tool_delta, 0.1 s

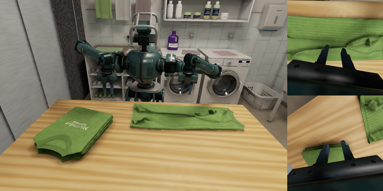R -212 460 925, -1 100 0, 97 1 -25, 36. L 271 455 926, 1 100 0, 97 0 -25, 36. Base. Camera 621, 1 46 89, 100 -2 0

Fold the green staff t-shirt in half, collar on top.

R504502501500500514500 L492495502500500512500 B500500500
